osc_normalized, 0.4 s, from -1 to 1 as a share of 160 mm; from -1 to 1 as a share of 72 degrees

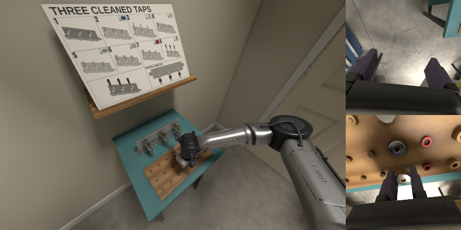R 448 -169 849, 0 0 -100, 31 -95 0, 27. L 356 353 1175, 0 0 -100, 0 -100 0, 94. Base. Head -19 44. Camera 237 -27 1425, 68 -23 -69, -32 -95 0

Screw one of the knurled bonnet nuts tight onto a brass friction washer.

[0.423, 0.161, 0.299, 0.006, -0.026, 0.000, 1.00, 0.000, 0.000, 0.000, 0.000, 0.000, 0.000, -1.00, 0.000, 0.000, 0.000, 0.000, 0.000]
